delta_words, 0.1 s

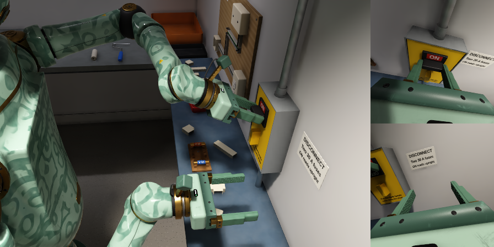R 132 500 396, 99 -1 11, 11 0 -99, 90. L 175 417 587, 90 43 10, 11 0 -99, 47. Base. Camera 700, 1 61 79, 100 -1 0

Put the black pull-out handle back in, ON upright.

R right 5 down 3 tipaway 0 L right 11 down 2 away 2 tipright 1 close 10 B500500500
